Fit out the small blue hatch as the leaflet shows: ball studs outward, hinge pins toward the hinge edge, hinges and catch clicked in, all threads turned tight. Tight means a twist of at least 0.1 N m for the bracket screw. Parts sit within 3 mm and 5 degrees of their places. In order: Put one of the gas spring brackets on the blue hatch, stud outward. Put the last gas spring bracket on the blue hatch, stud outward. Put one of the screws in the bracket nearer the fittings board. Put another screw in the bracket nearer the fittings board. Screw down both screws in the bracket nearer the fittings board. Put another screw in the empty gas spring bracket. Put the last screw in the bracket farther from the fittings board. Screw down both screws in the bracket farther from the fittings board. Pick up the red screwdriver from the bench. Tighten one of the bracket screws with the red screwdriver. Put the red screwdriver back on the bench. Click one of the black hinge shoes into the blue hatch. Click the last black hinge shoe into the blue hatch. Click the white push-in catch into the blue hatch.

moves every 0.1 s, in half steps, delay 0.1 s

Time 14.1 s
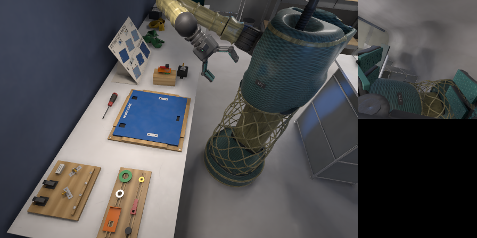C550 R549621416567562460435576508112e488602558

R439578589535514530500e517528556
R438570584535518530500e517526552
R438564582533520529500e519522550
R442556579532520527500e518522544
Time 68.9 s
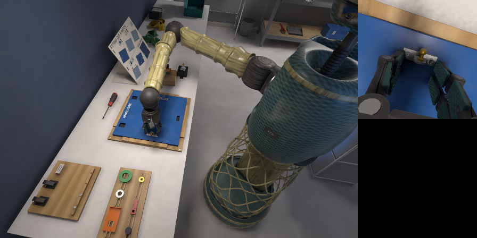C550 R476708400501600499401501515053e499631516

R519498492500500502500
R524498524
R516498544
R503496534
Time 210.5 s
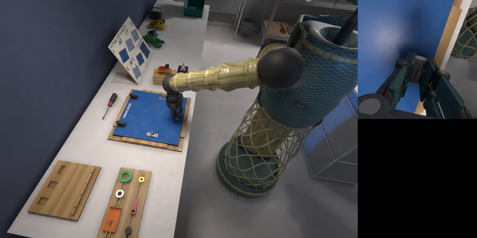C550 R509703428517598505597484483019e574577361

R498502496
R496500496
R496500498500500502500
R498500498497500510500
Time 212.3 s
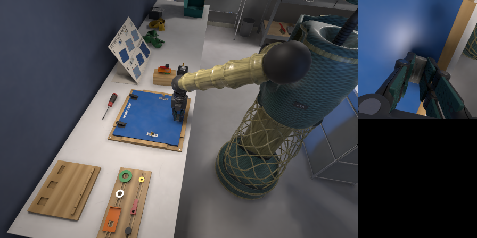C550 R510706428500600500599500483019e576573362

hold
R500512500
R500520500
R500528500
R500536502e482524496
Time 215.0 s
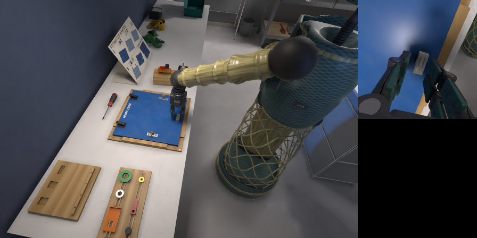C550 R507697427499600500599500483034e580569363

R430420477500500498540e503484508
R430426477500500498540e495490510
R436432480500500500540
R453450485500500502528
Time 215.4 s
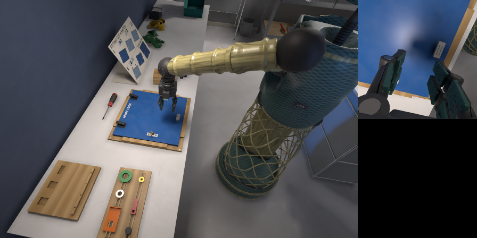C550 R493679423500600499599499483063e582564365

R471470489
R487486493
R496496498500500500500
hold
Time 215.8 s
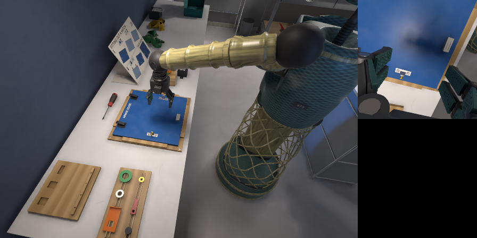C550 R486671420500600499599500483091e581563367

hold
hold
hold
hold
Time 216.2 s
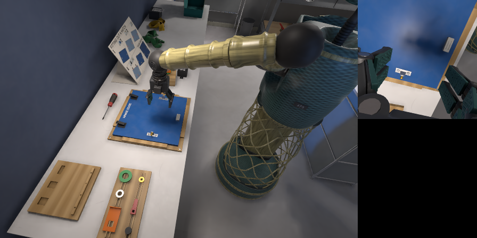C550 R486672420500600499599500483091e581563367

hold
hold
hold
hold
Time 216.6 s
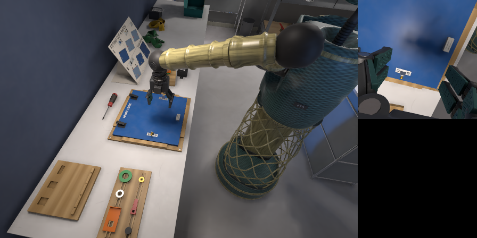C550 R486672420500600499599500483091e581563367

done
